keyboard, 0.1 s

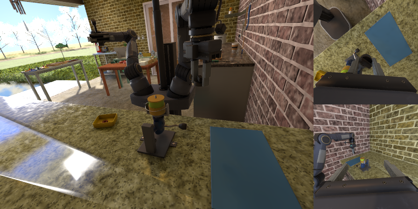R -308 -7 880, 47 9 -88, -88 -4 -48, 110. L 125 154 450, 0 100 0, 47 0 -88, 37. Base. Camera 385, -5 45 89, 99 11 0

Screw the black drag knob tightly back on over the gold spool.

L> a23 r1 w3 e1 x10
